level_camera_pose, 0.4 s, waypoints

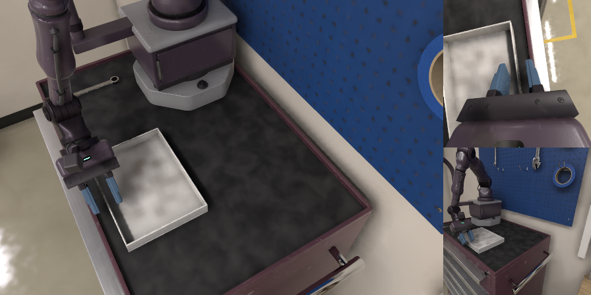R -220 620 364, 35 71 -61, -87 0 -50, 32. Camera 1614, -1 79 62, 100 1 0
R445655341535571439413500450032

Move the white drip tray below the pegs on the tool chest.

R445655341535571439413500450000
